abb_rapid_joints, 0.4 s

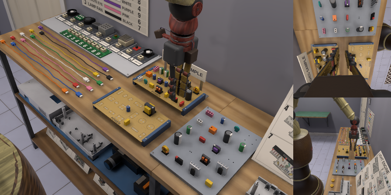R joints 12 30 30 81 0 40 84, 641 -123 98, -1 1 -100, -99 10 1, 20. Torso joints 261. Camera 45 -475 668, 60 46 -65, 62 -78 1
MoveAbsJ [11.7,29.9,29.7,80.8,0.5,39.7,83.9], vmax, fine, tool0;
g_MoveTo 20.3;
Set_torso [261.1];

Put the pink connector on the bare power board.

MoveAbsJ [16.8,41.8,25.0,67.7,0.2,45.3,78.9], vmax, fine, tool0;
